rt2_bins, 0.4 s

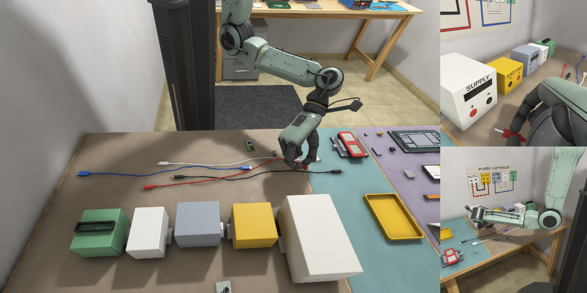R 481 -241 63, 43 -31 -85, -59 -81 0, 0, tips 22 41 128, 26 65 130, 8 54 76, -14 52 67. Base. Camera 453 -673 564, -33 56 -76, 84 54 3

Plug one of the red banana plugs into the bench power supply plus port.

0 128 116 106 120 118 74 255 128 128 128 128 128 128 128 128 128 128 128 128 128 128 128
